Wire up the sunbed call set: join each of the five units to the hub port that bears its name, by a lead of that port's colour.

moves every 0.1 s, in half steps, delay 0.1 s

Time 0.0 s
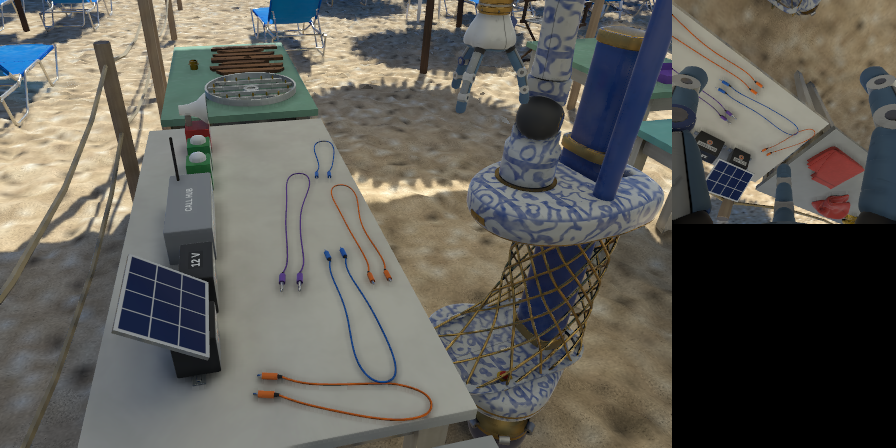C533 R570578487500600500538500408142t500418647i571541647m429541647e624529546

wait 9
R499502498500502500500
R497514488501518502500t500506500i495497500m505497500
R492532474503536501500t500512500i490494500m510494500
R484556455506560501500t500511500i490494500m510494500
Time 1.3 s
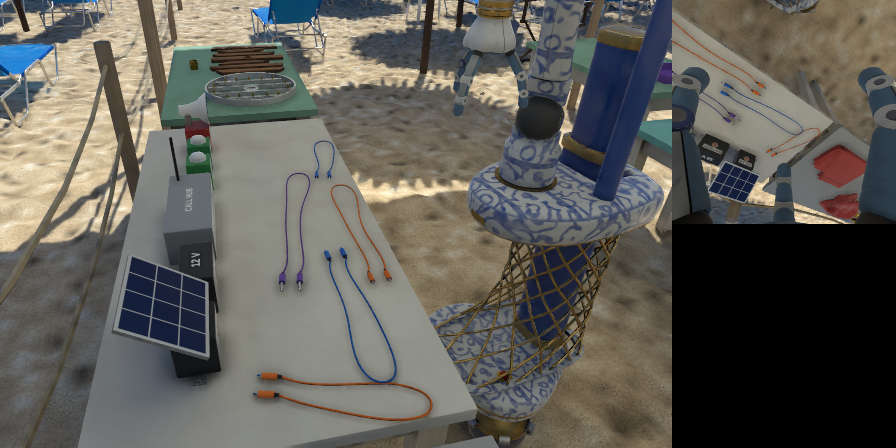C533 R570580485500600501530501404140t500422647i568539647m432539647e624529545

R480574441507582500500t500509499i491495499m509495499
R478582435507592500500t500506500i491495500m509495500
R478582435506592498500t500505500i490495500m510495500
R478582435507592496500t500506500i490494500m510494500
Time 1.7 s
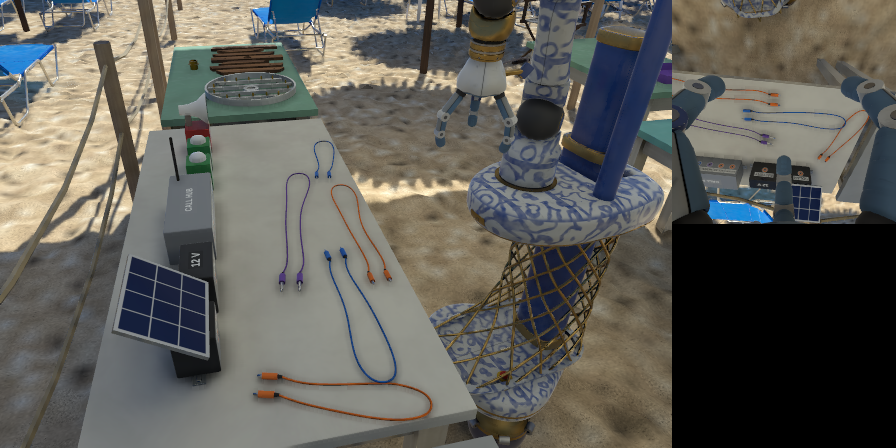C533 R566596473503600506471507405113t500434647i555532647m445532647e616531534

R477582434507592496500t500507500i490494500m510494500
R475584435505592497500t500508500i490494500m510494500
R476584436504594495500t500508500i490494499m510494499
R476584436500594493500t500508500i490494495m510494495
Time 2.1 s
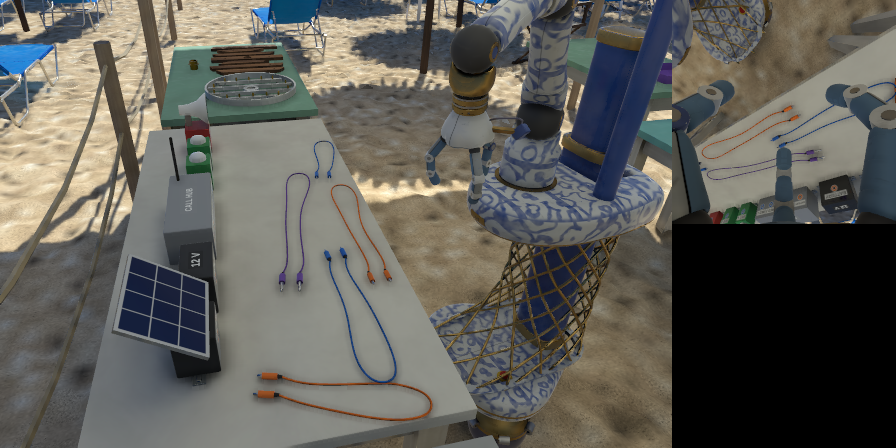C533 R561614459511599508418514445088t500443647i543525647m457525647e607537518

R476584436500592493500t500508500i490494491m510494491
R476582436499592491500t500508500i489494487m511494487e474546443
R476584436497592492500t500511496i490494491m510494491
R479584437496592493500t500512492i491495495m509495495
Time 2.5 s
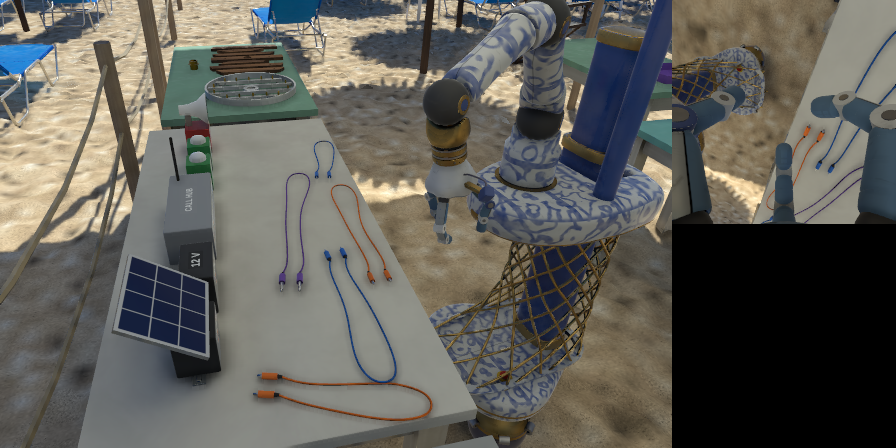C533 R556632445520598499403520510060t500453647i529517636m471517636e599548504

R478584438494592494500t500512488i492495498m508495498
R478584438491592494500t500512490i495497499m505497499
R478586438491592494500t500510494i496498500m504498500
R481584440491588497500t500507498i498499500m502499500
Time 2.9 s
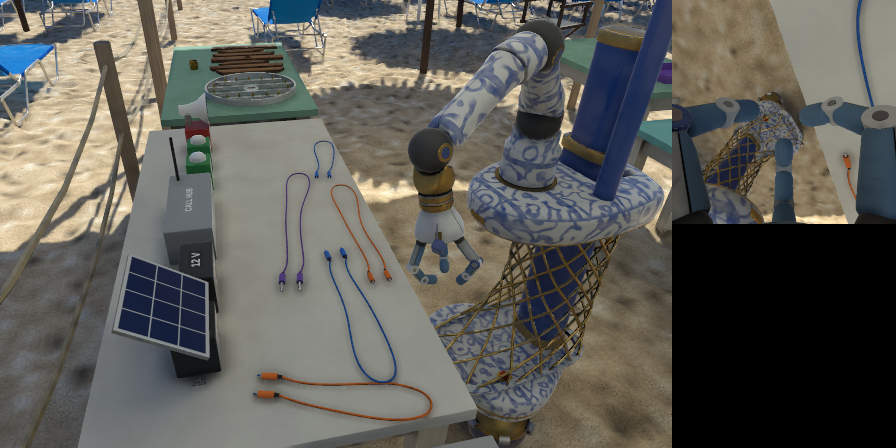C533 R552651431519597483431526568036t500469634i521512633m479512633e595557495

R483578446490580499500t500505499
R488562460493560500500t500504500
R492542474494538502500t500497500i497498498m503498498
R496520486496518501500t500503500i500500499m500500499
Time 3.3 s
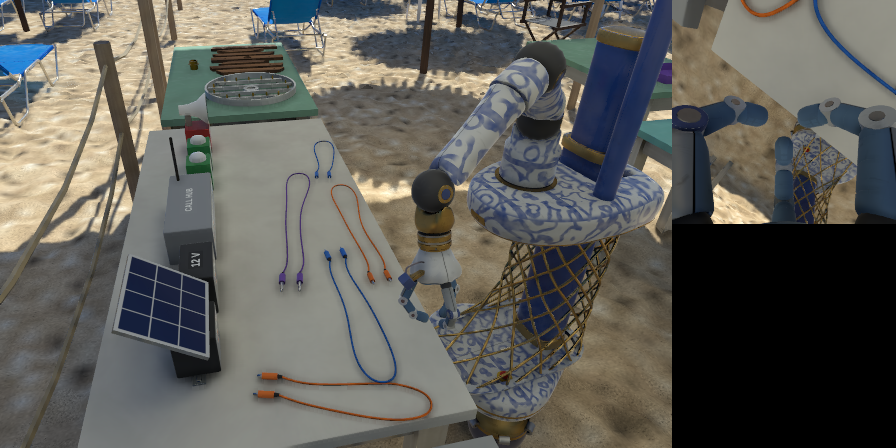C533 R549666421509596472474530592030t500476633i519511633m481511633e595565487

Ri501500500m499500500
R499500498498502501500i501501501m499501501
hold
hold
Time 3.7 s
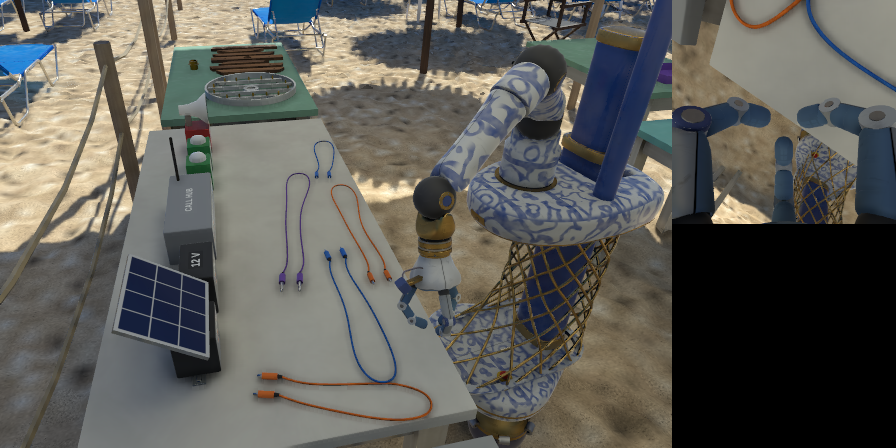C533 R548668420507595470479531593028t500478633i519511632m481511632e595567486

hold
B504495498
B510486495
B517475491
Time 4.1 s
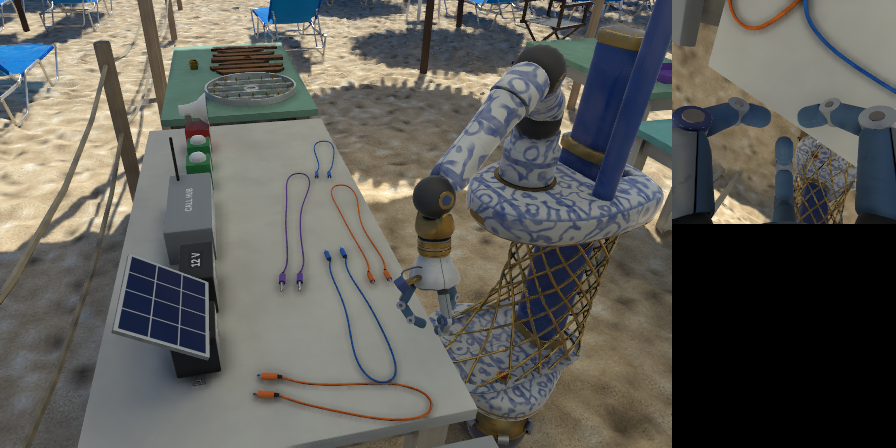C533 R547668421506595470479531593028t500478633i519511633m481511633e595567487

B523466487
B528458484
B532452483
B534448481
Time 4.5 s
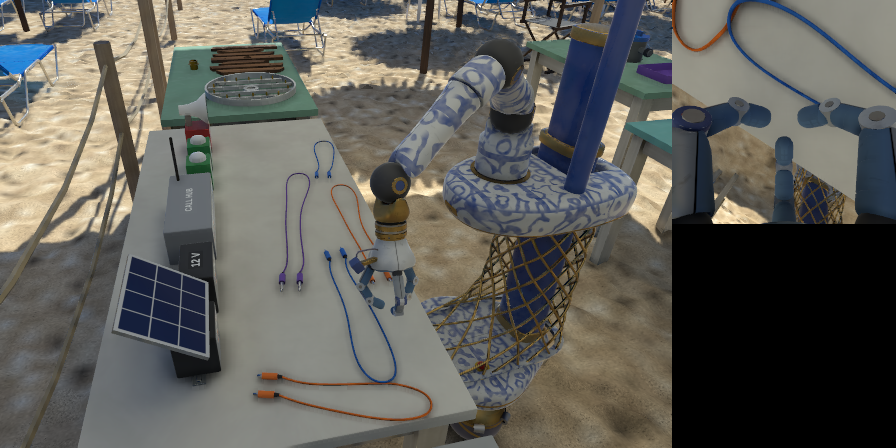C533 R526668435505595470483531594028t500478633i519511633m481511633e579567498

B536445480
B536445480
B534448481
B531453482
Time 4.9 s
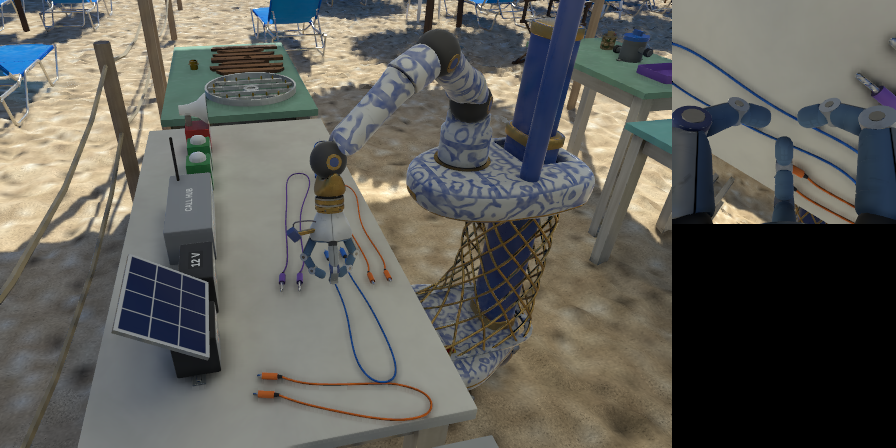C533 R496668459504595469488531594028t500478633i519511633m481511633e553567517

B528459485
B523467488
B516476491
B509486495
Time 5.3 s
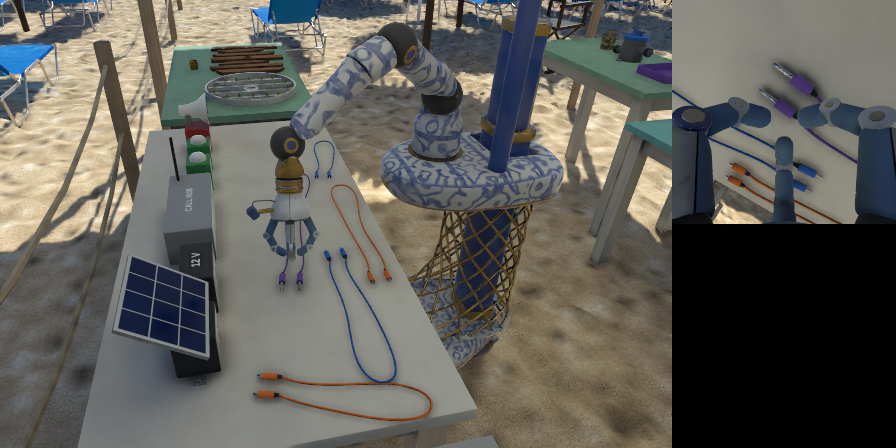C533 R475668476503595469493531595028t500478633i519511633m481511633e533567534

hold
hold
hold
hold
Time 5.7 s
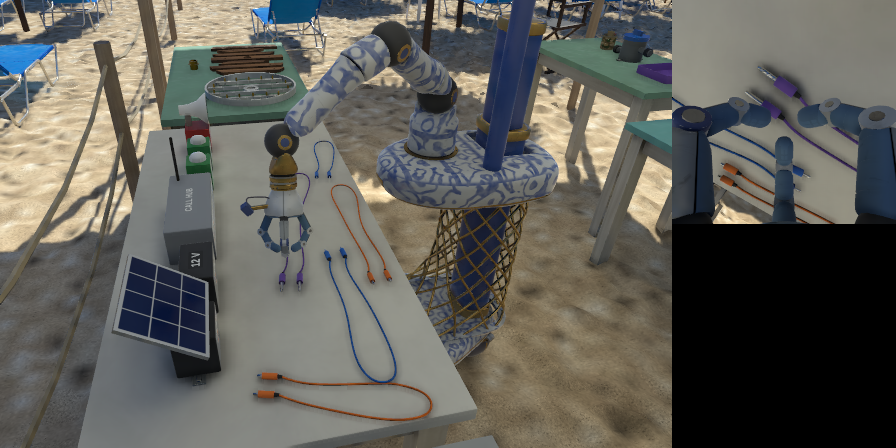C533 R473668478502595469493531595028t500478633i519511633m481511633e530567537

hold
hold
Rt500501502
Rt500513506
Rt500519499
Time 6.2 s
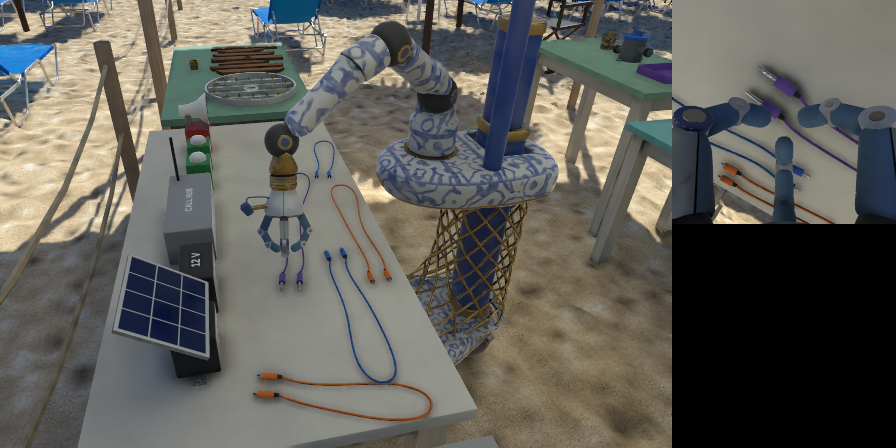C533 R473668478502595469493531595027t500479634i519511633m481511633e530567537

Rt500526488
Rt500526482
Rt500524479
Rt500520478
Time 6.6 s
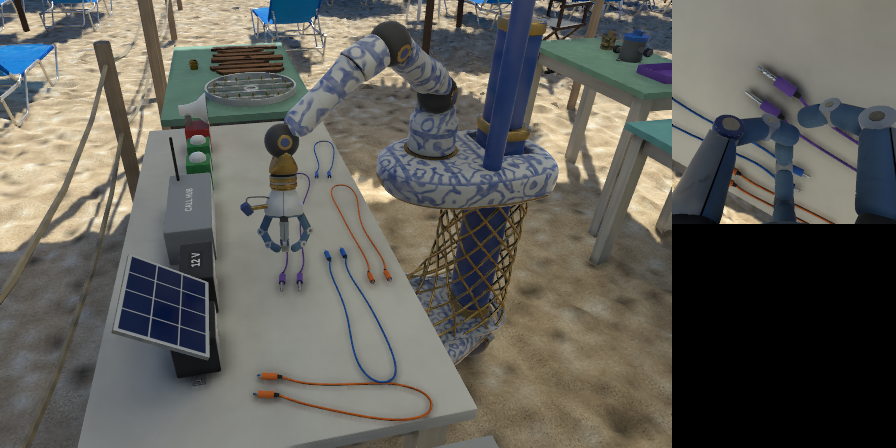C533 R473668478502595469493531595020t500510623i519511633m481511633e530567537

Rt500514482
Rt500508490
hold
hold
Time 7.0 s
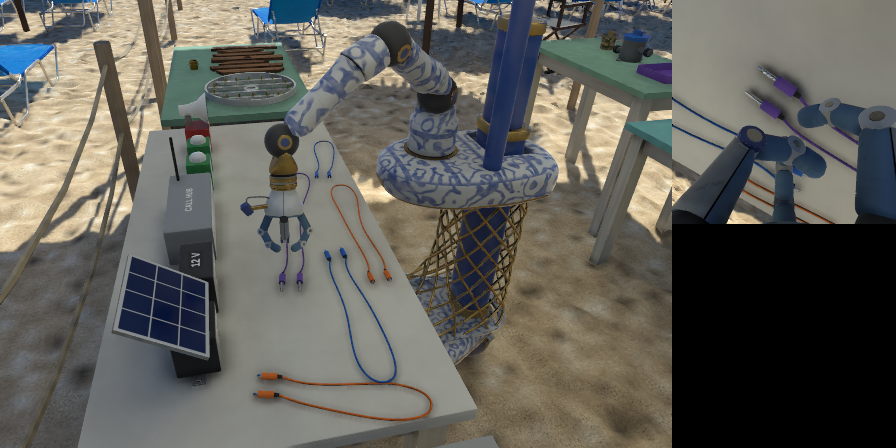C533 R473668478502595469493531595032t500528603i519511633m481511633e530567537

R494524494
R488550489500502500500
R487560487
R490550492
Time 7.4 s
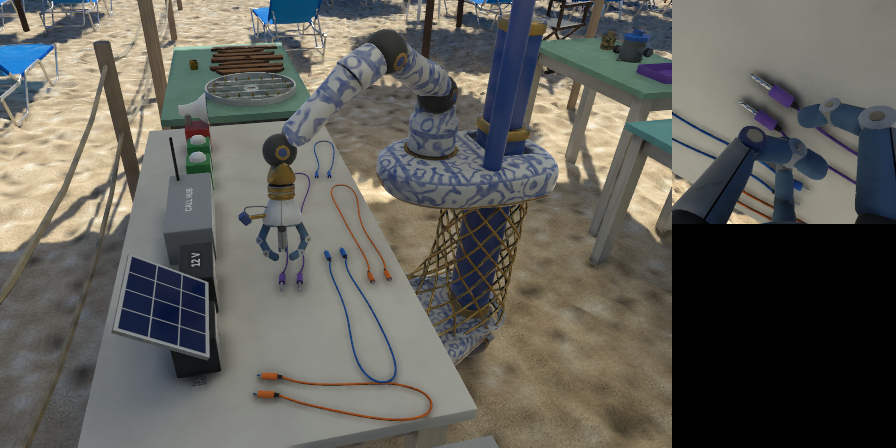C533 R472675477502595469494531595032t500529602i519511633m481511633e528570535

R495530496
hold
hold
hold
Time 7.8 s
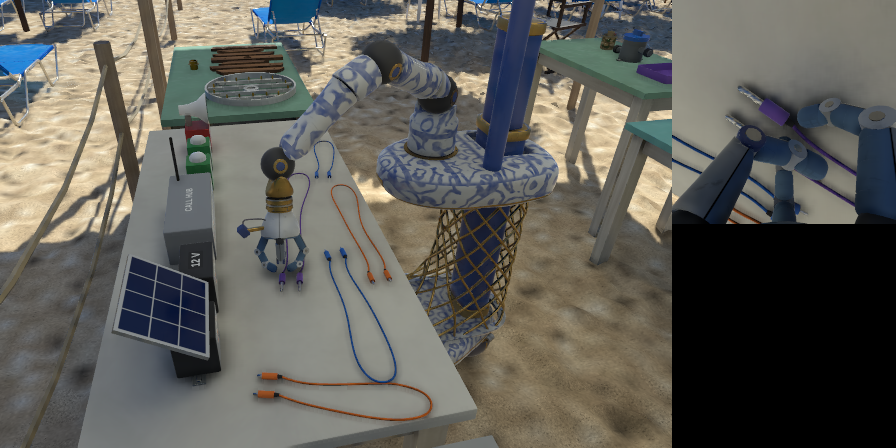C533 R471680476502595469494531595032t500529602i519511633m481511633e525576534

hold
hold
R499502498
R498506497
R498508497
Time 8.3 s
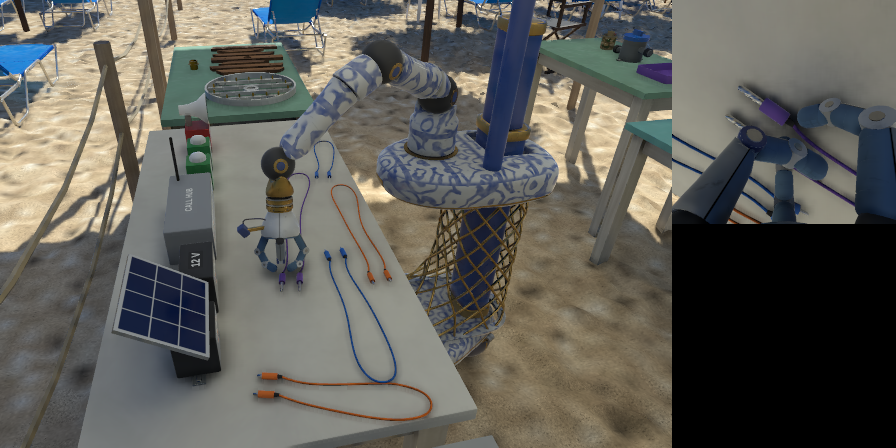C533 R471680476502595469494531595032t500529602i519511633m481511633e525576534

R500510500
R500510500
R500508500
R500508500
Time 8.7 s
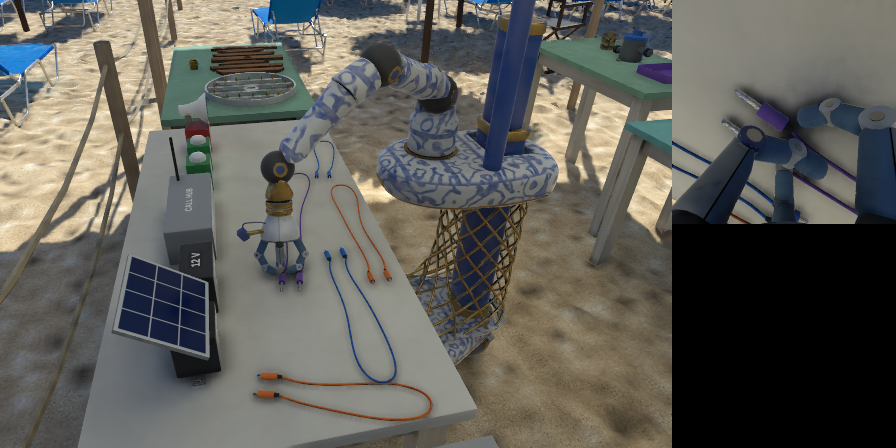C533 R470682475502595469494531595032t500528602i519511633m481511633e525577533

R500508500
R500498500
hold
hold
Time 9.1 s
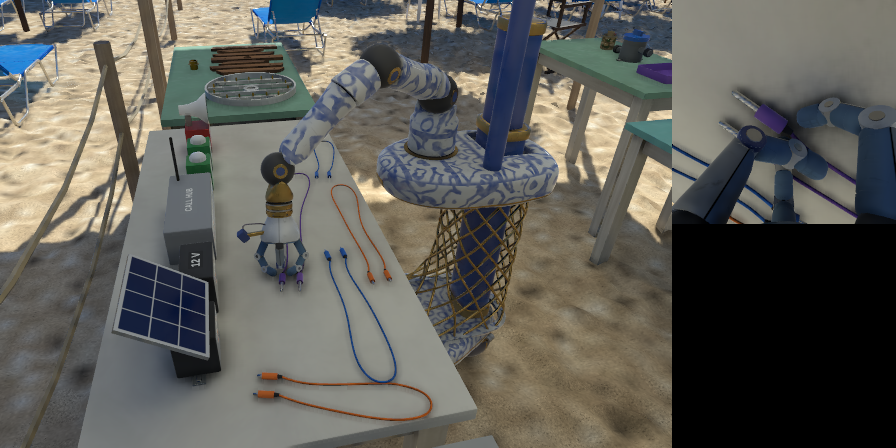C533 R470683475502595469494531595032t500529602i519511632m481511632e525578533

hold
hold
hold
R500498500
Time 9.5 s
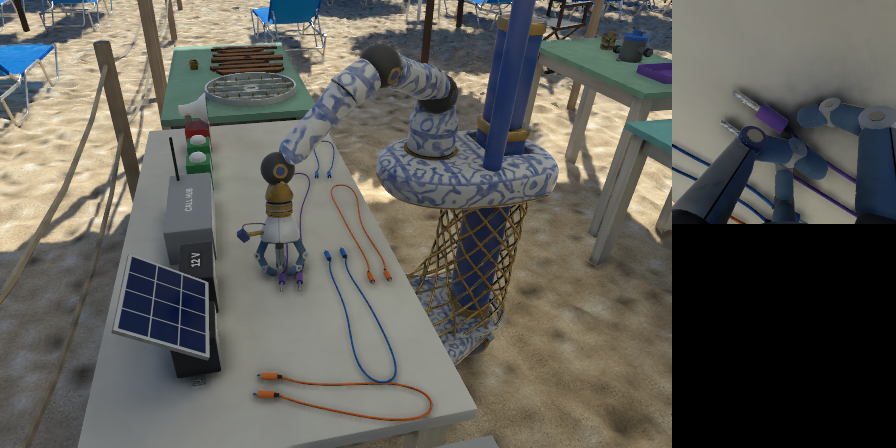C533 R470683475502595469494531595032t500529602i519511633m481511633e525578533

R500496500
hold
hold
hold
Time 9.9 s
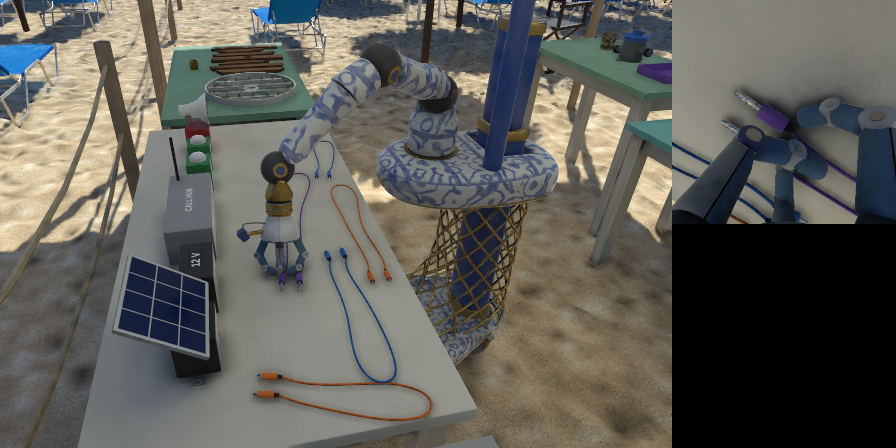C533 R470682475502595469494531595032t500529602i519511633m481511633e525577533

Ri491494502m509494502
hold
Ri490494502m510494502
Ri488493498m512493498
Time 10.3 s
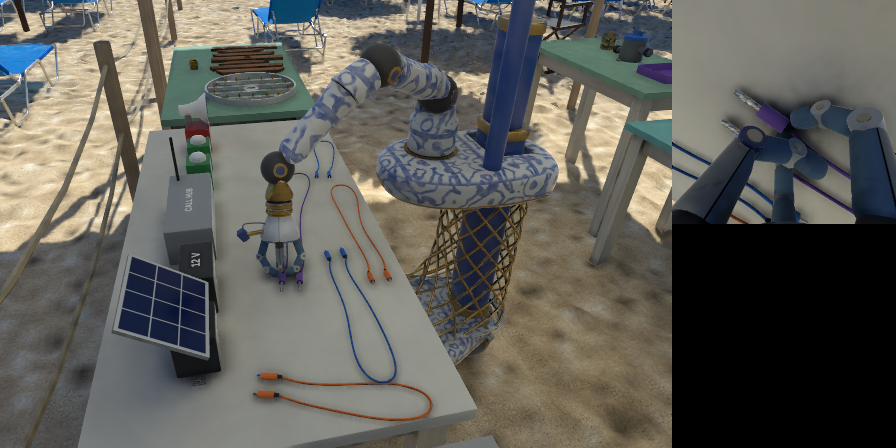C533 R470682475502595469494531595021t500528602i512507635m488507635e525577533

Ri487493495m513493495
Ri486493494m514493494
Ri484495492m515495492
Rt500500499i485497492m515497492
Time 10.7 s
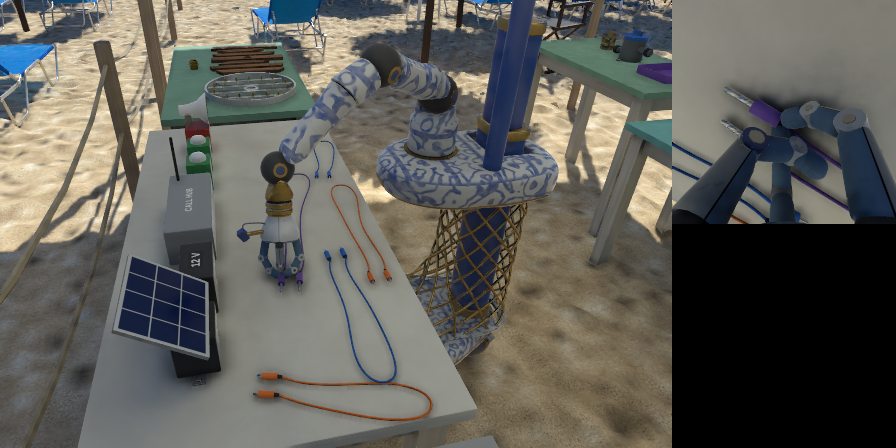C533 R470682475502595469494531595014t500528602i508500637m492500637e525577533

Ri485499491
hold
Rt500500501m516498491
hold
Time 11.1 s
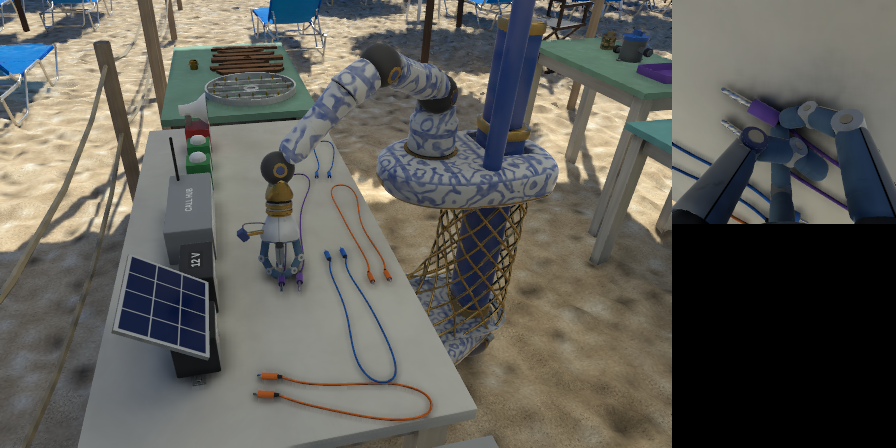C533 R470682475502595469494531595014t500528601i508500637m492500637e525577533

R501496502
R500476507
R498452518500504500500
R492438553502524499500
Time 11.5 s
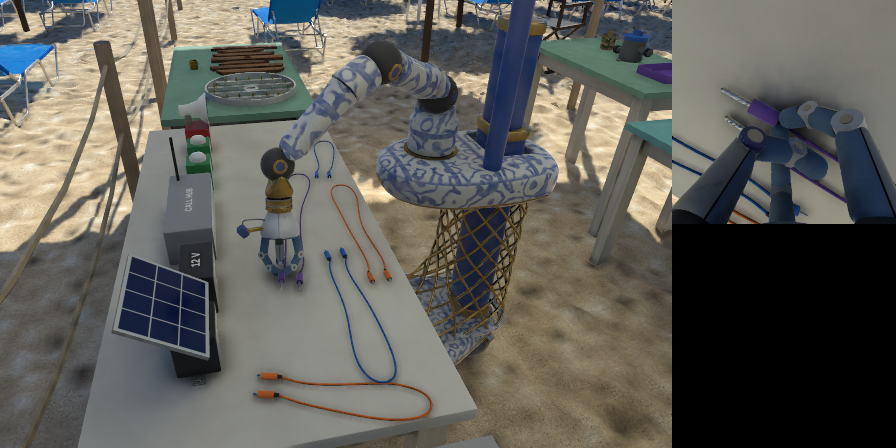C533 R470679476502595469494531595014t500528603i508500637m492500637e525576534

R489436587502546499500
R483452608502566499500
R480474614503580498500
R475494613503586498500
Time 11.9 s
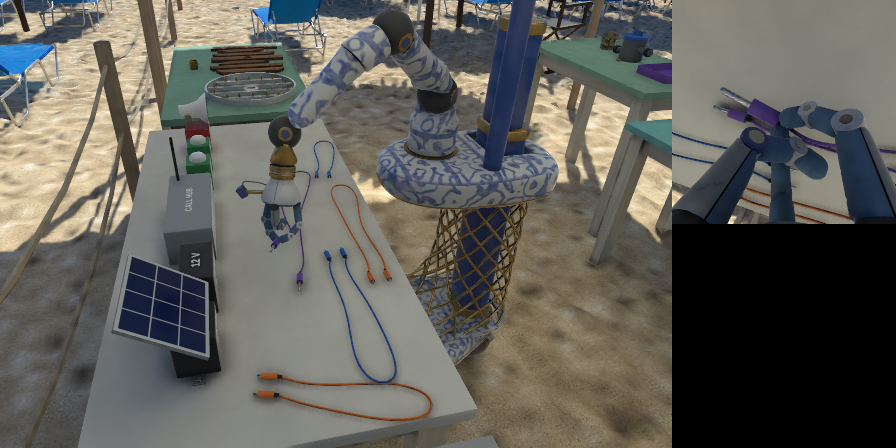C533 R467668495491595471530531590014t500529602i508500637m492500637e531561541

R471502611504586499500
R464510611505586497500
R455518605503584498500
R443526594503576498500
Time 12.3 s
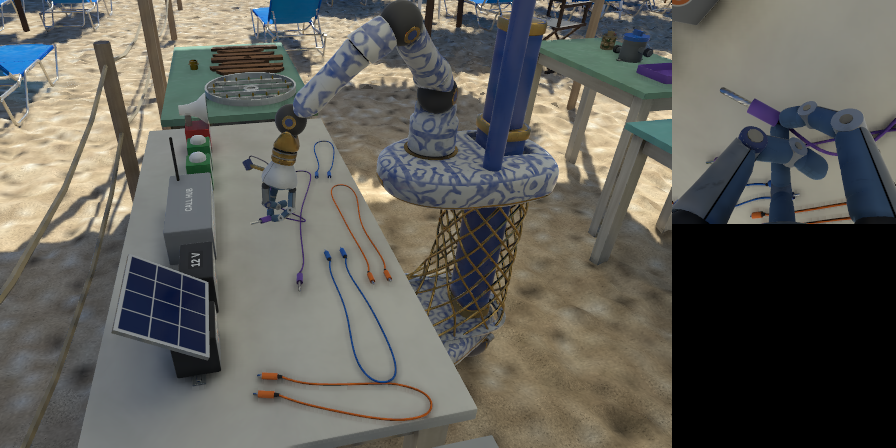C533 R460669519478596483578528556014t500529602i508500637m492500637e536557542

R433528579503562498500
R436524548503538501500
R450518519
R472508505
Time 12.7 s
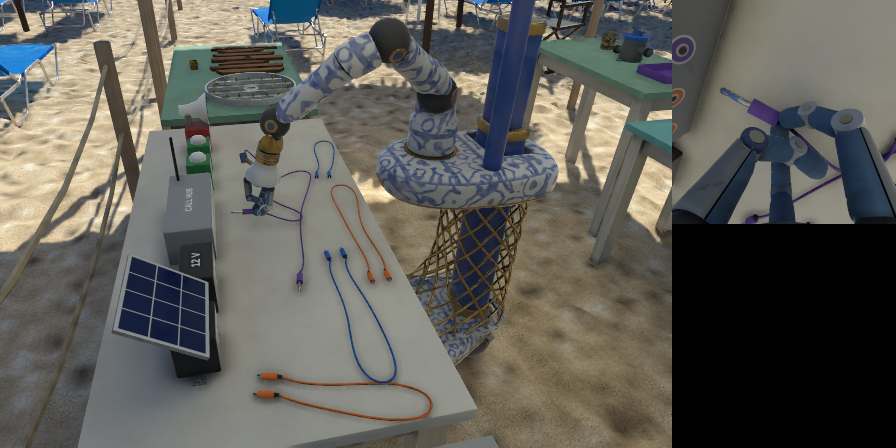C533 R447674533474596494594526523014t500528603i508500637m492500637e529565538

R491502501500500500500
R500500500
hold
R499500498
R491500497499504503500
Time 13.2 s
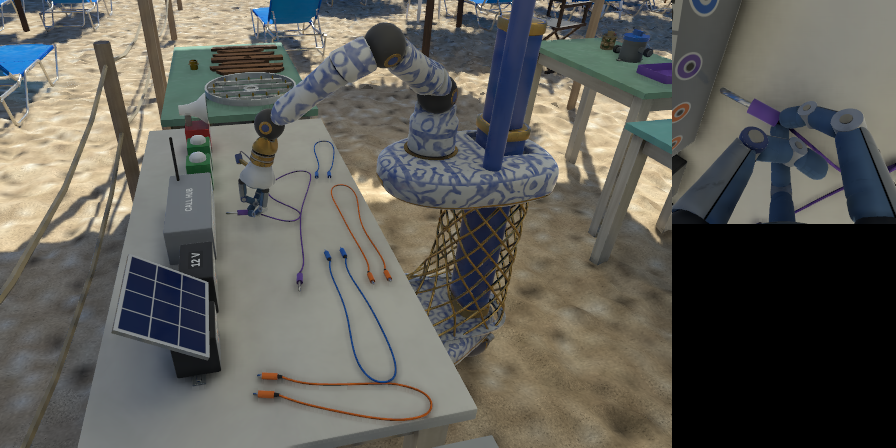C533 R444675533474596494594526523014t500529602i508500637m492500637e527568538

R481502493499506506500
R476502492499506506500
R474500493499506503500
R477500494
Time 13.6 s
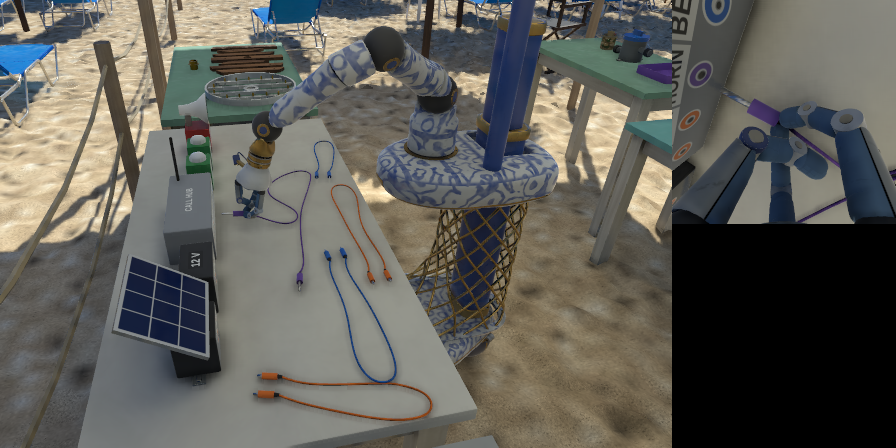C533 R441675532472596494594529520014t500528603i508500637m492500637e526570537

R482500495
R488500496
R492500498498500501500
R494498499499500503500
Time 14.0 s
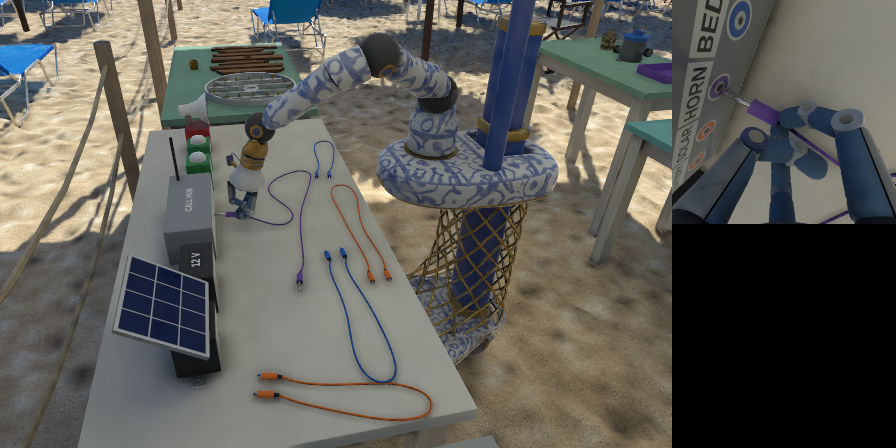C533 R437675530471596495594529518014t500529602i508500637m492500637e524573537

R497496499499500506500
R500494500498500511500
R501490502495500518500
R503488501496500522500
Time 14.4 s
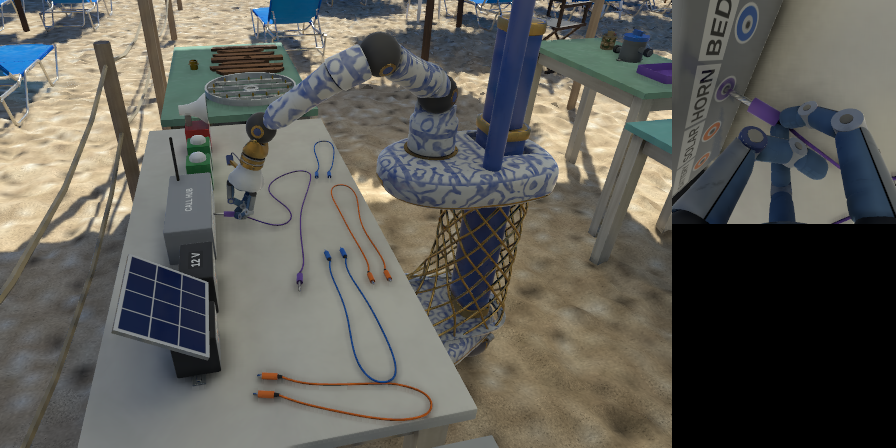C533 R436675530467594494593533518014t500529602i508500637m492500637e525572537

R503490501497500521500
R500494500
hold
R500498500498500501500
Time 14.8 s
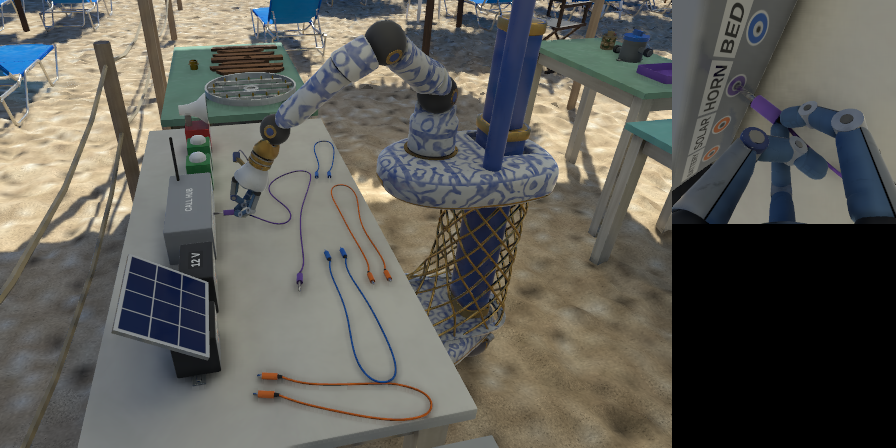C533 R436673530455589492587545517014t500528602i508500637m492500638e527566539

hold
hold
hold
hold
